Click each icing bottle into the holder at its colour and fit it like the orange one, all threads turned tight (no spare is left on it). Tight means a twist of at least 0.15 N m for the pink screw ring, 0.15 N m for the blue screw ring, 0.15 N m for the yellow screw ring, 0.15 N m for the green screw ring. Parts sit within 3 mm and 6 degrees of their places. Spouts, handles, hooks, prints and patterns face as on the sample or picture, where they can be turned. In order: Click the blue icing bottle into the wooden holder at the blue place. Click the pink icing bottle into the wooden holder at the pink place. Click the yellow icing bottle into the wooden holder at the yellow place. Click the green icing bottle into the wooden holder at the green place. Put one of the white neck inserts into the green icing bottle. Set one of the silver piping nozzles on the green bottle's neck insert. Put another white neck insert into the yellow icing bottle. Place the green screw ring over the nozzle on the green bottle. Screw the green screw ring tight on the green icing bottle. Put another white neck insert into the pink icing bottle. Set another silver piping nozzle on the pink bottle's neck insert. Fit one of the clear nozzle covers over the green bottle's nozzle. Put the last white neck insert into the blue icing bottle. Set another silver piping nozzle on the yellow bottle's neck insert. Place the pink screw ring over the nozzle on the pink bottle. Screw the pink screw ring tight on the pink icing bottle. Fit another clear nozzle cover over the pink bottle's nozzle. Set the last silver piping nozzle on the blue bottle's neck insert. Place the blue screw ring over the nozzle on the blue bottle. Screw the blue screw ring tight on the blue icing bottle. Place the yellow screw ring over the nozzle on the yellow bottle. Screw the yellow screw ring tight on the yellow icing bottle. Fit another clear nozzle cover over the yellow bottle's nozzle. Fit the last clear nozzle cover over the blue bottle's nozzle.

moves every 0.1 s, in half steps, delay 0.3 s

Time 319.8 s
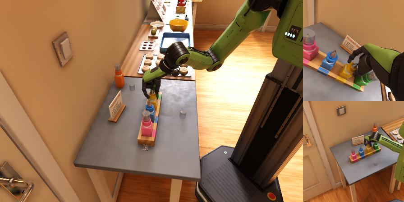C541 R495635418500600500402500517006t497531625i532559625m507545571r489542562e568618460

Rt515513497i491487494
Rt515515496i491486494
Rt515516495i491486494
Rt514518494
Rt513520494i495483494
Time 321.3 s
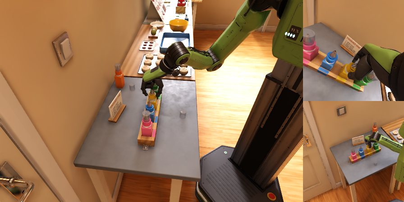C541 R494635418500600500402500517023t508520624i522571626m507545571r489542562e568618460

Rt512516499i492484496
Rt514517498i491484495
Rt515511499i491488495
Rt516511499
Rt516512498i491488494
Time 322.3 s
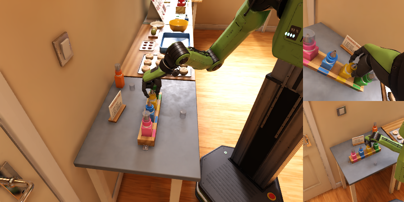C541 R494635418500600500402500517014t505525625i526564625m507545571r489542562e568618460

Rt509521494
Rt502499499i499502500
Rt500496499i499505500
Rt498496500i500505500
Rt492498500i507502500
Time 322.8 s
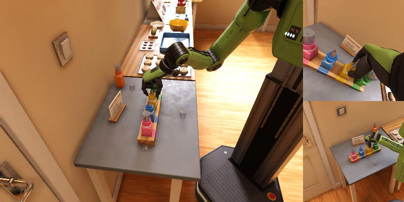C541 R494635419500600500402500517017t517523625i515567625m507545571r489542562e568618460

Rt484503500i514497500
Rt481508500i517492500
R500502500t487510500i511491500
Rt498512500i502490499
Rt509515499i494486496
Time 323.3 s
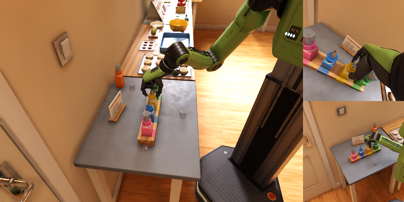C541 R494635418500600500402500517021t504521624i526570625m507545571r489542562e568618460

Rt514517498i491483495
Rt516511499i492487495
Rt516511499
Rt516512498i491488494
Rt516513497i491487494
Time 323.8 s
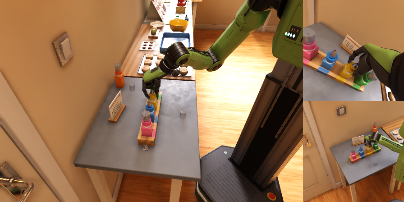C541 R495636418500600500402500517006t498531624i532559625m507545571r489542562e568618460

Rt516515496i491487494
Rt515516495i492486494
Rt514518494i493484494
Rt513519494i495483494
hold
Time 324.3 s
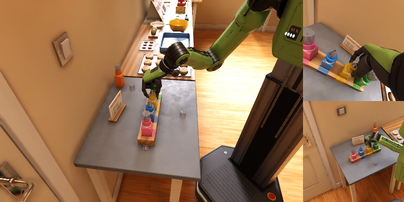C541 R494636419500600500402500517014t506525625i524564625m507545571r489542562e568618460

Rt503500499i498502500
Rt501497499i499505500
Rt500496500i499505500
Rt495498500i504503500
Rt487501500i511499500
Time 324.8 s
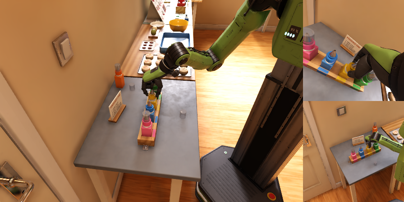C541 R494636419500600500402500517018t516523624i515567625m507545571r489542562e569618460

Rt482506500i517494500
Rt484509500i515492500
Rt493511500i506491499
Rt505514500i497487498
Rt513517498i491483495
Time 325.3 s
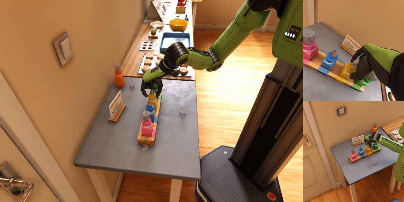C541 R494635418500600500402500517021t503521624i526569625m507545571r489542562e568618460

Rt517512500
Rt516511499i492487495
Ri491488495
Rt515513497
Rt516515496i491487494
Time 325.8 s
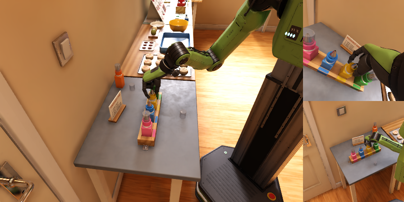C541 R495635418500600500402500517007t499530625i531559625m507545571r489542562e568618460

Rt516516495i492486494
Rt515517495i492485494
Rt513519494
Rt511520494i497483494
Rt504501499i497501500
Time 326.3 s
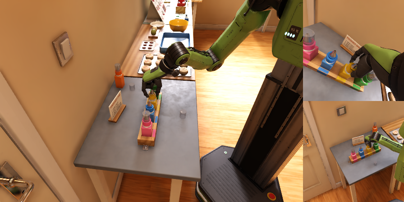C541 R494636419500600500402500517016t508524625i522565626m507545571r489542562e568618460

Rt502498499i498503500
Rt501496499i499505500
Rt498497500i501504500
Rt491499500i508501500
Rt483504500i515496500
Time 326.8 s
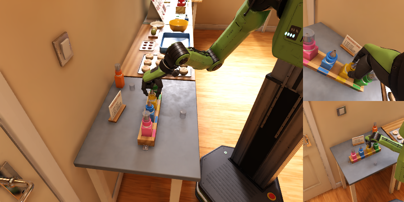C541 R494636418500600500402500517021t516521624i515569625m507545571r489542562e568618460

Rt482509500i517491500
Rt489510500i510491500
Rt500512500i500489498
Rt510516499i492485496
Rt514517498i491484494
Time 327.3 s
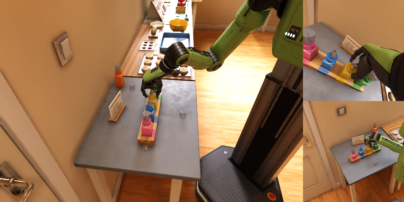C541 R494635418500600500402500517015t497525624i532566626m507545571r489542562e568618460

Rt516511499i492487495
Rt516511499
Rt516512498i491487495
Rt516514497i491487494
Rt516515496i491487494
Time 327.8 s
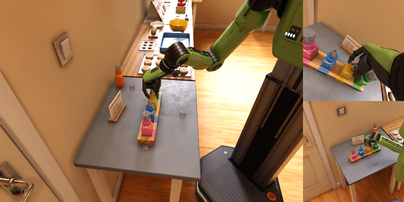C541 R495635418500600500402500517008t499529625i531560625m507545571r489542562e568618460

Rt515517495i492485494
Rt514519494i494484494
Rt512520494
hold
Rt502499499i498502500
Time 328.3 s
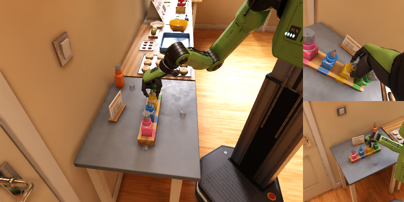C541 R494636418500600500402500517017t510524625i519566626m507545571r489542562e568618460

Rt501496499i498505500
Rt500496500
Rt494498500i505503500
Rt486502500i513498500
Rt481507500i517493500
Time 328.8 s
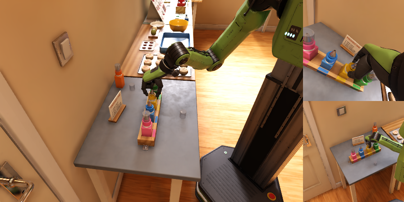C541 R494636419500600500402500517021t516521624i515569625m507545571r489542562e569618460

Rt484509500i513492500
Rt495511500i504490499
Rt508515499i496486497
Rt514517498i491483495
Rt517511499i492487495
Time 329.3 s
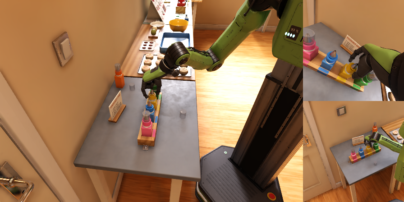C541 R494635418500600500402500517014t495526625i533564626m507545571r489542562e568618460

hold
Rt516512499i491488495
Rt515513497i490488494
Rt516515496
Rt515517495i492486494
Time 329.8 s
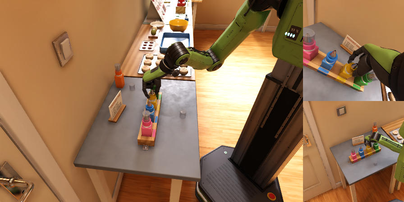C541 R494636418500600500402500517009t500528625i531560625m507545571r489542562e568618460

Rt515518494i494484494
Rt513519494i495483494
Rt511520494
Rt504500499i497501500
Rt502498499i499504500
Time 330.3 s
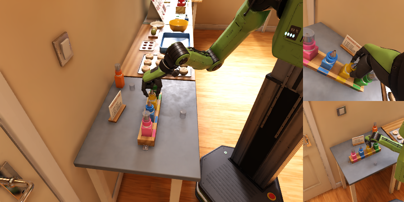C541 R494636419500600500402500517017t511524625i519566625m507545571r489542562e569618460

Rt501496500i499505500
Rt497498500i502503500
Rt489500500i510500500
Rt482505500i516495500
Rt482509500i515492500
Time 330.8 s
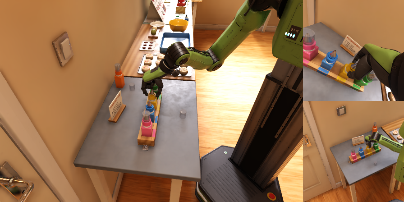C541 R494635418500600500402500517023t516520624i515571625m507545571r489542562e568618460

Rt491510500i508491500
Rt503513500i499488498
Rt512516499i492484496
Rt514517498i491484494
Rt516511499i492487495
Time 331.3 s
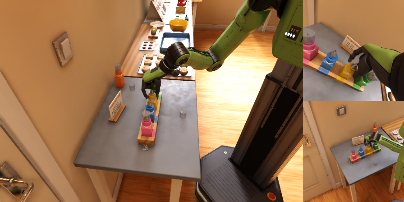C541 R494635418500600500402500517010t496529625i533562626m507545571r489542562e568618460

Ri491488495
Rt516512497i491488494
Rt516514496i491487494
Rt515516495i492486494
Rt514518495i492485494
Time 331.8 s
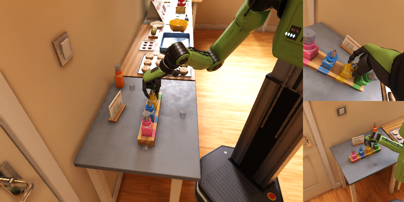C541 R495635418500600500402500517009t501528625i530560625m507545571r489542562e568618460

Rt513519494i494484494
Rt511521494i496483494
hold
Rt500499499i497503500
Rt499496499i498505500
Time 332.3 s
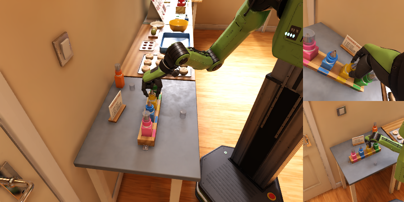C541 R494636418500600500402500517017t513523625i519566626m507545571r489542562e568618460

Rt497496499i500505499
Rt492499500i507502500
Rt484503500i514497500
Rt481508500i517492500
Rt487510500i511491500
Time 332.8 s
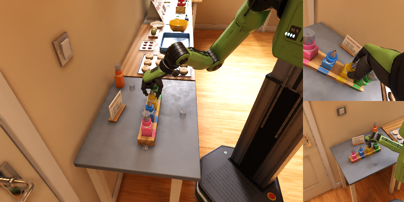C541 R494635418500600500402500517024t515519624i515571625m507545571r489542562e568618460

Rt498512500i502490499
Rt509515499i494486497
Rt514517498i491484495
Rt516511499i492487495
Rt516511499
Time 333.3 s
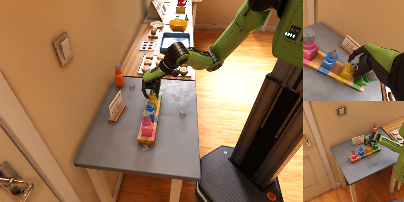C541 R494635418500600500402500517007t496530625i532560625m507545571r489542562e568618460

Rt516511498i492487494
Rt516513497i491487494
Rt516515496i491487494
Rt516516495i492486494
Rt515518495i493484494
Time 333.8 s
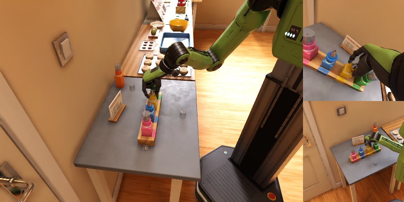C541 R494635418500600500402500517009t501528625i530561625m507545571r489542562e568618460

Rt513519494i494483494
Rt511520494
Rt503500499i498501500
Rt501497499i500504500
Rt500496500i499505500
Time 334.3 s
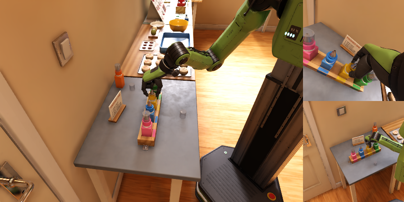C541 R494635419500600500402500517017t515524625i515567625m507545571r489542562e568618460

Rt496497500i504503500
Rt487501500i511499500
Rt482506500i517494500
Rt483509500i514492500
Rt493510500i506491499
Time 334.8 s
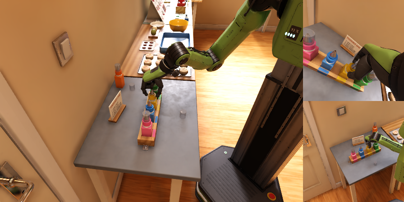C541 R494635418500600500402500517024t513520624i517572625m507545571r489542562e568618460

Rt505514499i497487497
Rt513517498i491483495
Rt516512500
Rt516511500
Rt516511499i492488495
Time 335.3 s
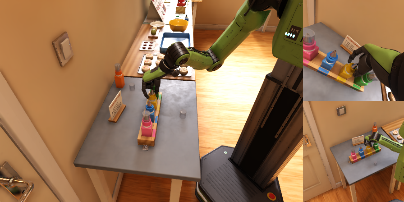C541 R495635418500600500402500517006t497531624i532559624m507545571r489542562e568618460

Rt515512497i491488494
Rt516513496i491487494
Rt516515495i492486494
Rt515517495i493485494
Rt514519494i494484494
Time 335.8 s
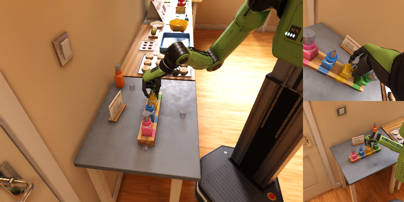C541 R494635418500600500402500517010t502528625i528562625m507545571r489542562e568618460

Rt512520494
Rt505500499i498501500
Rt502498499i500503500
Rt501496500i500505500
Rt498497500i501503500
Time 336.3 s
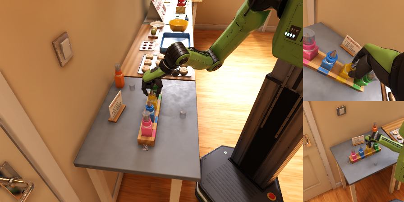C541 R494636419500600500402500517017t515524625i515567625m507545571r489542562e568618460

Rt490499500i508501500
R500502500t483504500i515496500
Rt482509500i517492500
R500500500t489510500i510491500
Rt500512500i500489499
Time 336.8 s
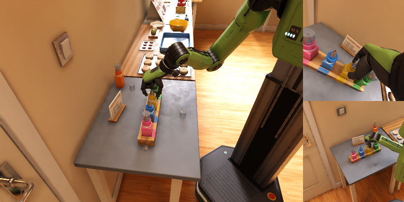C541 R494635418500600500402500517023t509520624i520571625m507545571r489542562e568618460

Rt510515499i492485496
Rt514517498i490483494
Rt516511499i492487495
hold
Rt516512498i492487494
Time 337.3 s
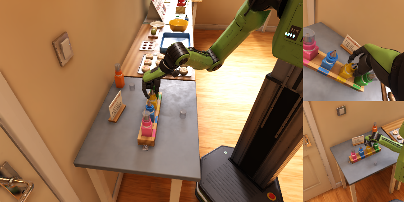C541 R494636418500600500402500517007t497531625i532560625m507545571r489542562e568618460

Rt516513497i491487494
Rt516515496i491487494
Rt516516495i492486494
Rt515518494i494484494
Rt513520494i496483494
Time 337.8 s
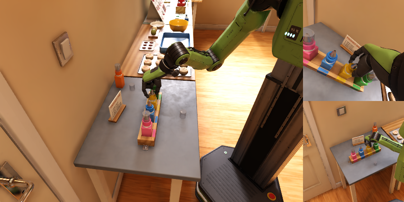C541 R494636418500600500402500517013t503526625i526563625m507545571r489542562e568618460

Rt511521494
Rt503500500i498502500
Rt501497499i499505500
Rt500496500
Rt494498500i505502500
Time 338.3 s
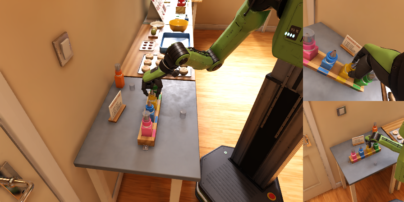C541 R494636419500600500402500517018t515523625i515567625m507545571r489542562e569618460

Rt486502500i513498500
Rt481508500i517493500
Rt485510500i514492500
Rt496511499i505490499
Rt507514499i495486497
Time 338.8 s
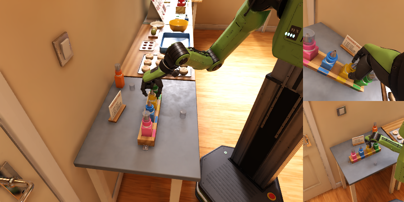C541 R494636418500600500402500517022t505520625i524570626m507545571r489542562e568618460

Rt514517498i490483495
Rt516511500i491487496
Rt516510499i492488495
Rt516511499
Rt516513497i492487494
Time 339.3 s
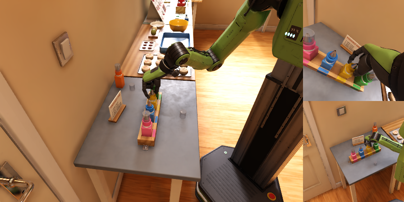C541 R494636418500600500402500517005t497532624i531559625m507545571r489542562e568618460

Rt517514496i492487494
Rt517515495i492487493
Rt517517495i493485494
Ri493484494
Rt516519495i496484495
